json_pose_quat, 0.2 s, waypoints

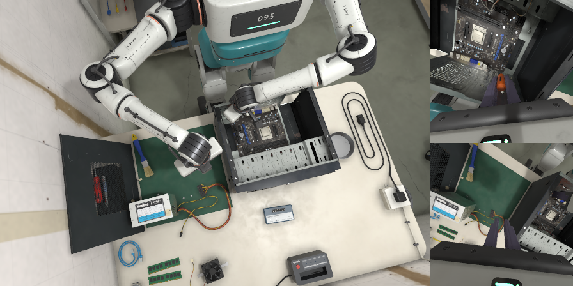R 484 -281 982, 0 0 -100, -34 94 0, 16. L 298 -104 848, -16 -1 -99, 48 -88 -7, 20. Base. Camera 609 -260 1802, -22 5 -97, 25 97 -1
{"right": {"position": [0.484, -0.281, 0.982], "rotation": [0.001, -0.171, 0.985, 0.001], "gripper": 0.016}, "left": {"position": [0.298, -0.104, 0.848], "rotation": [0.015, -0.965, -0.248, 0.079], "gripper": 0.020}, "base": [0.000, 0.000, 0.000]}

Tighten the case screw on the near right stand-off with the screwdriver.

{"left": {"position": [0.298, -0.105, 0.848], "rotation": [0.021, -0.966, -0.246, 0.076], "gripper": 0.000}}
